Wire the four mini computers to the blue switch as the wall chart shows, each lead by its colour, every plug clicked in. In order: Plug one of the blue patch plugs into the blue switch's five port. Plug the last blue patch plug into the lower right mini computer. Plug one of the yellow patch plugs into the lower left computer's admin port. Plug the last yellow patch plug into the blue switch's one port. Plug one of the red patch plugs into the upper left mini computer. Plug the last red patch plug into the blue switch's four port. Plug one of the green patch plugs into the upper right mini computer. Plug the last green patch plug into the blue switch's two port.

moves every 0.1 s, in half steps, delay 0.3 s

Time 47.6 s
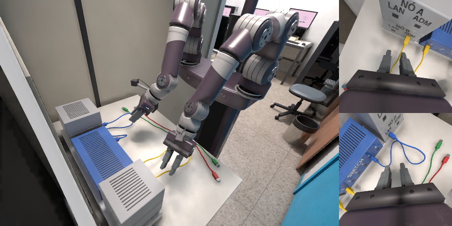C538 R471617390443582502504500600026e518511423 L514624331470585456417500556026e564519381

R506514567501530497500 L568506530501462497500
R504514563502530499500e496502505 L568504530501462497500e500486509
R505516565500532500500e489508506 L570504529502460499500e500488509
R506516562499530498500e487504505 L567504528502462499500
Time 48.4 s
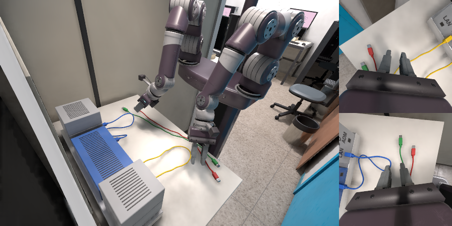C538 R474624418451583527548500588026e514512425 L543626342498585448400500503026e569515389

R505508536500518500500 L543502520501476497500
R503504519 L524502510501488497500
hold
R501498502 L503498501500498500500
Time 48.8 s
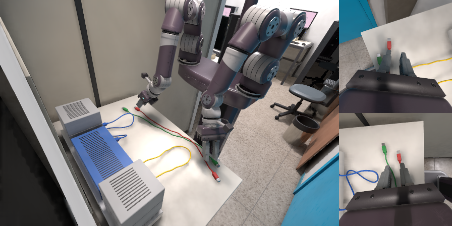C538 R475627430458583536565500576026e511513427 L556627348512585449402500478026e572514391

L501498502
hold
R499502503 L502502499
R495514507e498504501 L504514491500496500500e482508483
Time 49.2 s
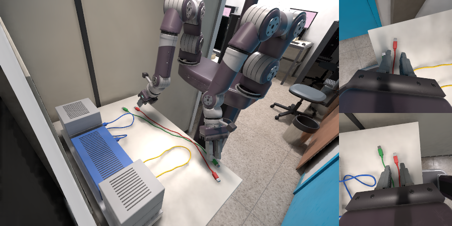C538 R476628432460583538568500573026e510514428 L559627349515585450404501473026e572514391

R487528514500498500500e483522498 L508528482500492500500
R479540520500496500500 L511540474500490500500
R478544523499494498500 L512544471500490500500
R482540521 L511540474498492501500
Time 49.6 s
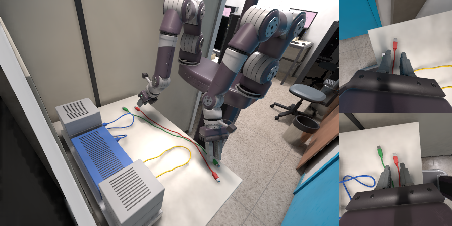C538 R475629433460583538568500573026e509515427 L559629348516585451404501471026e570515390

R486530516500496500500 L510530481498494501500
R492520511 L508520489
R496512509 L505512493e493510488
R497504504
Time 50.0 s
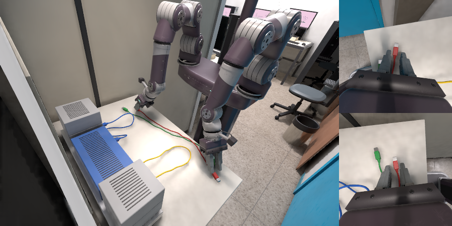C538 R471638437460584537566499575026e504522427 L561638342520586452407501465026e567523384

hold
hold
R501498502
R501500502498500501474 L501498502500500500474
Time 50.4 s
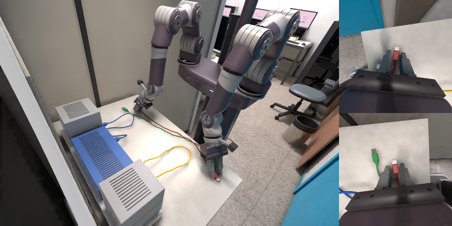C538 R469641439459584537565499576026e502525428 L562642340520586452407501463026e566526381

hold
hold
hold
hold
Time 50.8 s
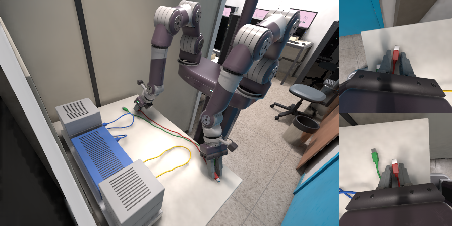C538 R469642439459584536565499576013e502525428 L562641340520585452407501463014e566526381

hold
R502488499 L498490501
R502476495500496500500e520488521 L496480502500502500500e499494498
R503470480500488500500 L490472498500508500500e506478506
R504470464500482500500 L484468495500514500500
R504472448502474499500 L471470488500522500500
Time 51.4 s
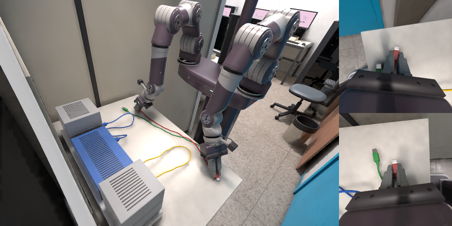C538 R469640438458584536565500576013e503525428 L562640340520585452407501463013e566525381

R503476437500466500500 L463476486500530500500
R501476434500462500500 L459474483500532500500
R503476433498462501500 L459472483498532501500
R504478435498462501500 L459474483498532501500
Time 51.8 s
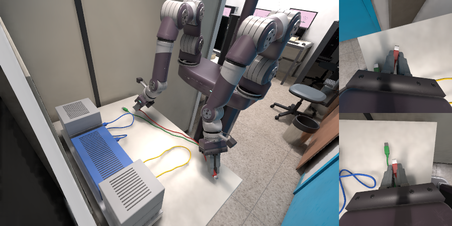C538 R470634429453583529551499586013e508520429 L557634338514586450403501476013e567521382

R504476435500462500500 L459474483500532500500
R504476435500462500500 L459474483501532502500
R505476432499462498500 L458474484501534502500
R505476432497464499500 L458474486500534500500
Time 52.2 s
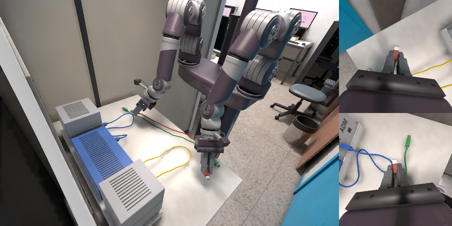C538 R470630415447583515525499597013e512517428 L548629334502585448400502500013e569517383

R506476435498464501500 L460472485500532500500
R505476434498462501500 L460474485499532503500
R505476434500462500500 L458474486499532503500
R505478434499462498500 L458472486500532500500
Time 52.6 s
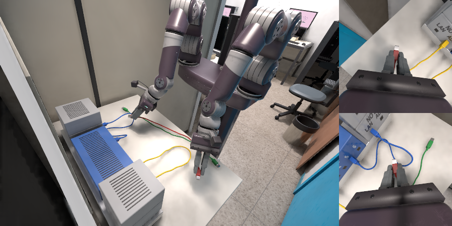C538 R470625400445584500498499600013e515514427 L539624331489586450403502524013e570514382

R505482436497462499500 L458474486500532500500
R506498443498464501500 L458476486500534500500
R507514449498464501500 L459476488500532500500
R508532451499462498500 L458482486501532502500
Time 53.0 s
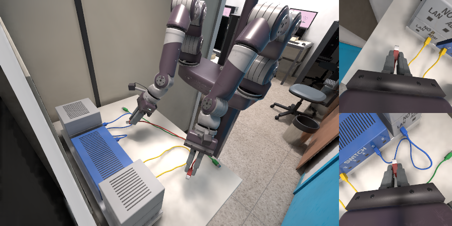C538 R471620385448584485470499595013e516512426 L530619327477586454412501547013e570512381

R506542456499464498500 L459488488501530502500
R505540468498470501500 L465492489498526501500
R506530477497476499500 L473496492498520501500
R503516489497486499500 L487498498
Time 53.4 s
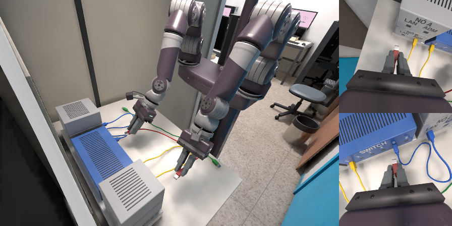C538 R472624375453584473448499586013e515516424 L522615324468586461424501564013e569510377

hold
L501496502
hold
R501500502
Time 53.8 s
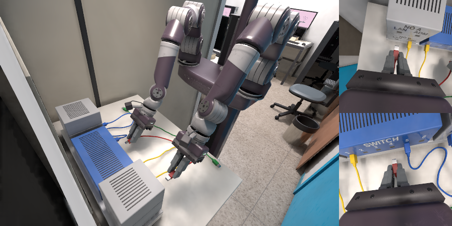C538 R472631369459584464434499575013e513524423 L516615322462586466434501575013e568512375

R501500502
R501500502
hold
hold
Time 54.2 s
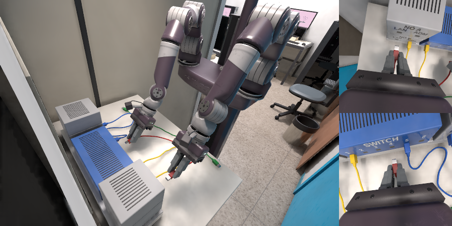C538 R472631369459584464434500575013e513524424 L516615322462586465434501575013e568512375

R489498492 L489498492
R479500482 L477498483
R475500479 L474498480
R476498481500500500500 L477498483
R482496487 L484496486
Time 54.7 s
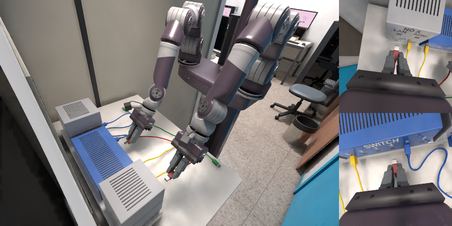C538 R471631367459584464434500575013e512524423 L514615321462586465434501575013e567512374

R488496490 L487496489
R491498491 L489496492
R491498491 L490498494
R492498493 L492498493
